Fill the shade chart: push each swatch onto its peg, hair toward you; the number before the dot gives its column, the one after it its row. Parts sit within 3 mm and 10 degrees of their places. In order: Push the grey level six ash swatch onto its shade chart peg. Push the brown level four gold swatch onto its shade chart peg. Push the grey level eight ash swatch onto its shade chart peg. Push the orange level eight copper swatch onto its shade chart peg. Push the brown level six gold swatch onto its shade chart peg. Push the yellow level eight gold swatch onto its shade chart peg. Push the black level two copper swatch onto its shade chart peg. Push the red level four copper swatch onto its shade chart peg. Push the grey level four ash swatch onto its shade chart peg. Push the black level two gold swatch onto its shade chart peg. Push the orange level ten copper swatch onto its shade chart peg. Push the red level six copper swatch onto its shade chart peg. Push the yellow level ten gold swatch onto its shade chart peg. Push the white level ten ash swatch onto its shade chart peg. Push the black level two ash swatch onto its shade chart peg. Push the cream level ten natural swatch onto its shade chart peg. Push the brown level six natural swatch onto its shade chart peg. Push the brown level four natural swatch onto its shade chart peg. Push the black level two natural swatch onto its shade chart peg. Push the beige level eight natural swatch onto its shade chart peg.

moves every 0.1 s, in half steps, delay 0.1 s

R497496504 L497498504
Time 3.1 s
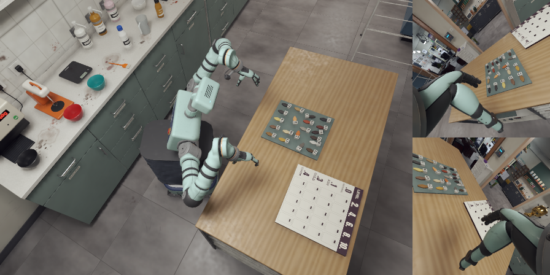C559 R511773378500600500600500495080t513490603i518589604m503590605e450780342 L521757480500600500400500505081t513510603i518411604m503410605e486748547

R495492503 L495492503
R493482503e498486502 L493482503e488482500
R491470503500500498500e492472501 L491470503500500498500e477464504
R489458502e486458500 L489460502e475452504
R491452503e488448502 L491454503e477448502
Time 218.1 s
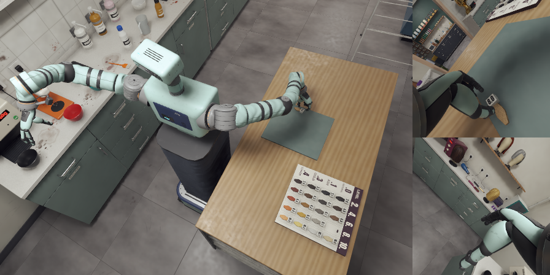C559 R312697384500600500453500412080t513490603i518589604m503590605e315696463 L604822485496600503420495560024t513486605i513435606m505464562e558753440

hold
hold
L498508498t500496500i500503500
L498520498t500494500i500506500
L500522498t500494500i500506500
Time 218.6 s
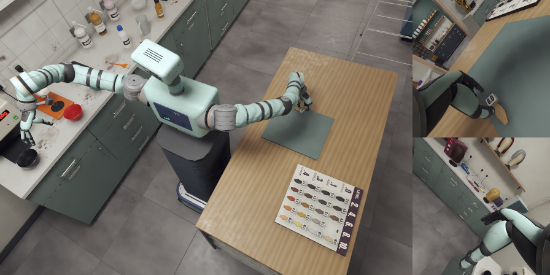C559 R312697384500600500453500412080t513490603i518589604m503590605e315696463 L604824485496600503420495560021t513484605i513437606m505464562e557754441

L500516498t500495500i500506500
L500508498t500495500i500506500
L498502498t500495500i500506500
Lt500495500i500506500
Lt500495500i501507500
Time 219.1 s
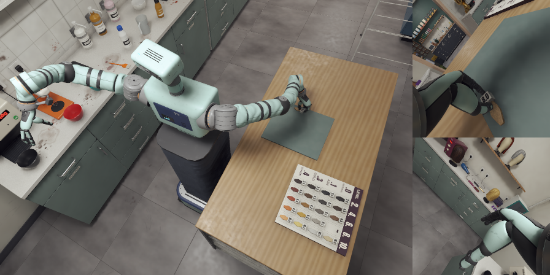C559 R312697384500600500453500412080t513490603i518589604m503590605e315696463 L604827485496600503420495560009t513477605i513446606m505464562e556755442

Lt500495500i500502500
Lt500498499i500505499
Lt500493498i501509497m500500499
Lt501489496i502514495m500500497
Lt501486496i502515495
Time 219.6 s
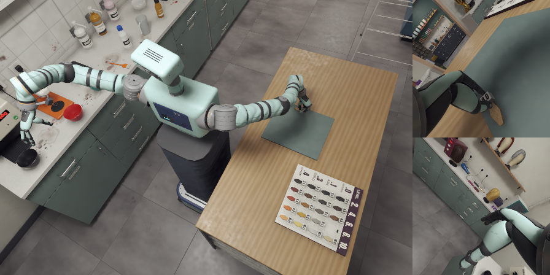C559 R312697384500600500453500412080t513490603i518589604m503590605e315696463 L604827485496600503420495560006t513475605i513448606m505464562e556755442

L500492498m500500497
L500482498m500500497
L501468494
L505458485e519484469
L520456453m500500497e530480444
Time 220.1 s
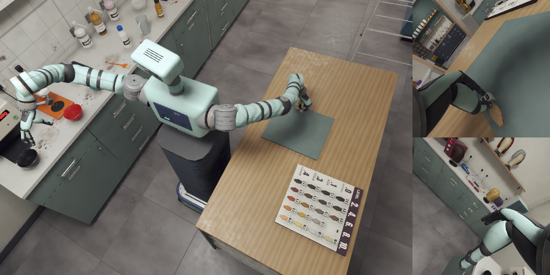C559 R312697384500600500453500412080t513490603i518589604m503590605e315696463 L604823484496600503420495560006t513474605i513449606m506464557e559753438

L536462419e534474417
L544474394500498500500e532474404
L548488382500496502500m500499498
L549494380
L545498380500498502500
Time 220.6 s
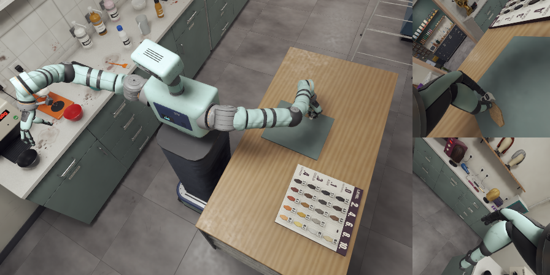C559 R313697383500600500453500412080t513490603i518589604m503590605e315696463 L615816459496600503419495559006t513474605i513449606m506463554e566745413

L540496381
L539496379498498500500
L535496376498496500500
L533496376
L529496375500498500500e488474437
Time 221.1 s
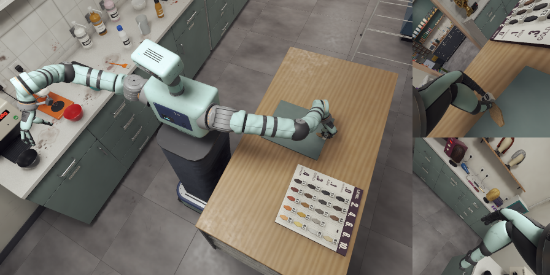C559 R313697383500600500453500412080t513490603i518589604m503590605e315696463 L625816425495600502418495557006t513474605i513449606m506462553e566736393

L527496377500496500500e487472443
L523496376
L517496375498498500500
L513494372498496500500
L507496373
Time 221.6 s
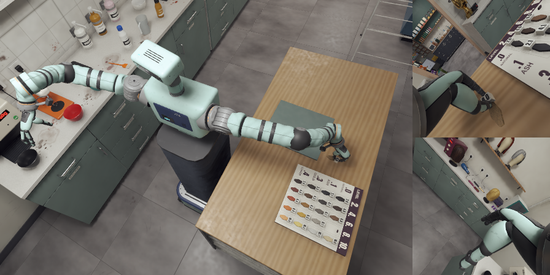C559 R313697383500600500453500412080t513490603i518589604m503590605e315696463 L631816391495600502416495554006t513474605i513449606m506462553e562728380

L503496375500496500500
L497496374
L491496373498496500500
L484496376498496500500
L476496376500496500500
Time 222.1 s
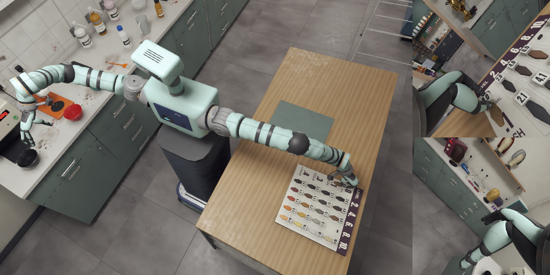C559 R313697383500600500453500412080t513490603i518589604m503590605e315696463 L630817355494600501414495551006t513474605i513449606m506462553e558724373

L470496377500496502500
L464498378498496502500e470516450
Re500500502 L457500383498496500500e464522439
L453506395498496500500
L456512411498496500500
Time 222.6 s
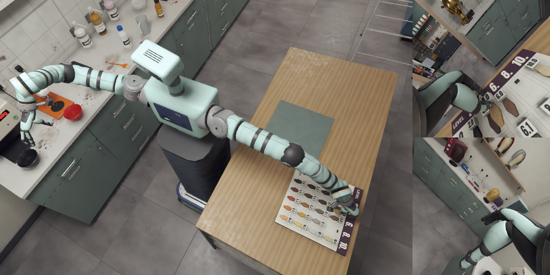C559 R313697383500600500453500412080t513490603i518589604m503590605e315696463 L620817323494600501413494548006t513474605i513449606m506462553e550729360

L470514446
L486514477
L494508497
hold
hold
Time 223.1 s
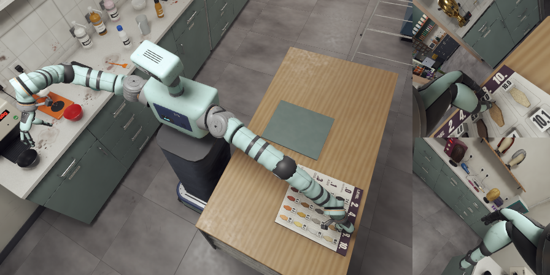C559 R312697383500600500453500412080t513490603i518589604m503590605e315696463 L615821312494600500412494547006t513474605i513449606m506462553e546734355

hold
hold
hold
L499496504
L499496506t502486496i502513496m500500499
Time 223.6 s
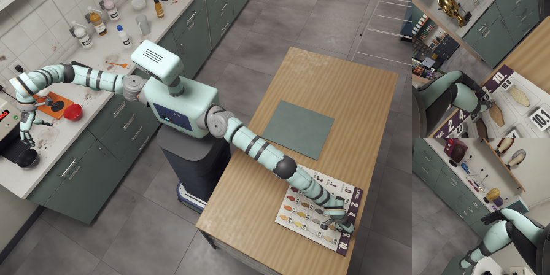C559 R312697383500600500453500412080t513490603i518589604m503590605e315696463 L615821312494600500412494547006t513474605i513449606m506462553e547734355

hold
hold
hold
L502502502
L501510504500498498500
